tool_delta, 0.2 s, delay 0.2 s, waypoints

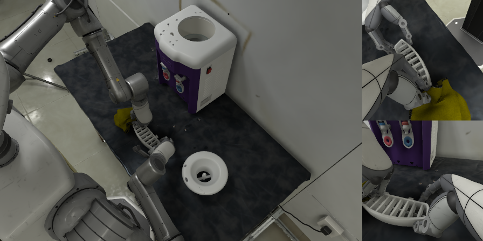R -91 1058 518, -36 82 44, 77 0 64, 39, tips 14 22 134, 24 77 136, 7 77 136, -12 71 131. L -190 1035 628, -40 86 32, -55 -50 67, 1, tips 16 -36 135, 26 -51 135, 5 -54 136, -11 -51 131. Base. Camera 1088, 1 85 52, 100 -1 0

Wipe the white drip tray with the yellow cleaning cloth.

R501500500499500501485t499518497i500490498m500494499r500500500 L498498501506500501499t504466486i495515493m500511495r500500501 B500501500
